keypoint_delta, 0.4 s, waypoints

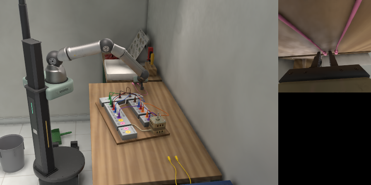R 36 929 2128, -18 64 75, -97 0 -23, 26. Base. Camera 1805, 2 43 90, 100 -5 0

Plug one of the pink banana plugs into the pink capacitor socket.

R500506503475502492524502504 B500500500
